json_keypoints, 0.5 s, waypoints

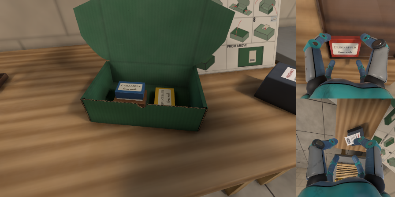R 425 -328 1089, 1 0 -100, 97 -26 1, 56, tips 0 -34 123, 34 0 123, 0 35 123, -34 0 123. L 468 592 806, 0 1 -100, -93 36 0, 93, tips 0 53 123, 53 0 123, 0 -53 123, -53 0 124. Base. Head 7 42. Camera 160 10 1049, 74 9 -67, 12 -99 0
{"right": {"points": [423.9, -327.9, 1209.0, 388.3, -318.1, 1088.7, 461.3, -337.6, 1089.3], "thumb": [0.0, -34.4, 122.7], "index": [34.0, 0.0, 122.6], "middle": [0.0, 34.6, 122.7], "ring": [-34.2, 0.0, 123.4]}, "left": {"points": [468.1, 591.4, 926.1, 415.3, 612.2, 806.3, 520.8, 572.0, 805.9], "thumb": [0.0, 53.3, 123.3], "index": [52.8, 0.0, 123.5], "middle": [0.0, -53.0, 123.4], "ring": [-52.5, 0.0, 123.6]}, "base": [0.0, 0.0, 0.000], "head": [0.122, 0.731]}

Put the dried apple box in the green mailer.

{"right": {"points": [424.0, -328.0, 1208.9, 388.2, -318.1, 1088.7, 461.7, -337.7, 1089.2], "thumb": [0.0, -35.0, 122.8], "index": [34.0, 0.0, 122.7], "middle": [0.0, 34.7, 122.4], "ring": [-34.9, 0.0, 123.0]}, "left": {"points": [468.4, 591.1, 907.2, 415.0, 612.5, 787.3, 522.0, 571.7, 787.1], "thumb": [0.0, 54.1, 123.3], "index": [53.8, 0.0, 123.5], "middle": [0.0, -54.0, 123.3], "ring": [-53.6, 0.0, 123.6]}, "base": [0.0, 0.1, 0.000]}
